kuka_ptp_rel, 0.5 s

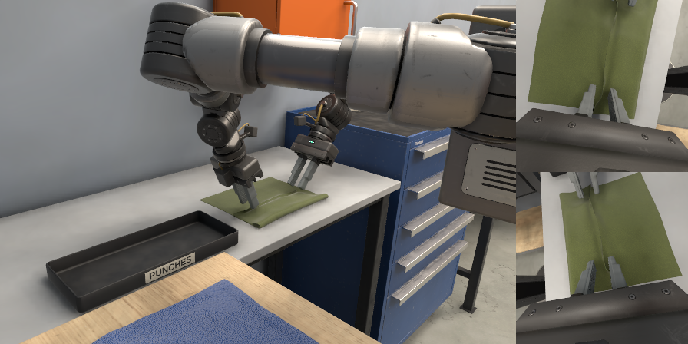R joints 92 30 -116 100 -28 7 -103, 539 -62 883, 6 61 -79, 99 -10 0, 24. L joints 95 25 -114 91 -47 16 64, 555 106 882, -4 -41 -91, -99 10 0, 24. Torso joints 722. Base. Camera -32 780 1267, 60 -72 -33, -76 -65 3

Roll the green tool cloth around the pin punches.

R: PTP_REL {A1 -2.88, A2 -0.42, A3 2.03, A4 -12.82, A5 4.13, A6 11.34, A7 -5.48}
L: PTP_REL {A1 0.71, A2 -7.28, A3 -2.02, A4 -15.81, A5 -1.75, A6 8.57, A7 -5.20}
SET_torso({t1 1.0})
